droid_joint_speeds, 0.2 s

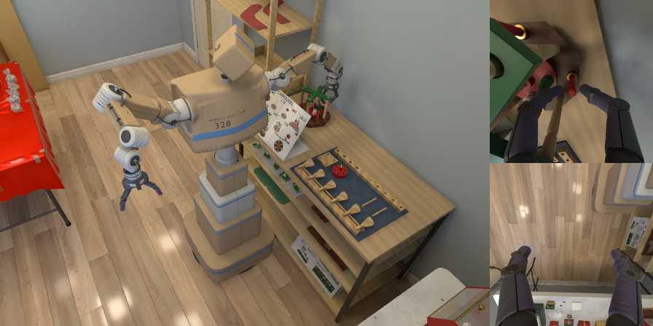R joints -6 132 1 103 -71 38 23, 287 -520 347, 0 0 -100, 0 100 0, 126, tips 0 -74 146, 0 74 147. L joints 48 106 -135 54 -5 47 -36, -78 773 109, 0 -2 -100, 35 94 -2, 26, tips 0 22 146, 0 -21 147. Torso joints 567. Base. Camera 1194 -628 1417, -59 37 -72, 52 86 2

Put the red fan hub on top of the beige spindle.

[0.00, 0.00, 0.00, 0.00, 0.00, 0.00, 0.00, 0.00, 0.000, 0.000, 0.000, 0.000, 0.000, 0.000, -0.33, 0.11, 0.35, 0.10, -0.05, 0.04, -0.03, 0.80, 0.000, 0.000, 0.000, 0.000, 0.000, 0.000, 0.000, 0.000, 0.000, 0.00]
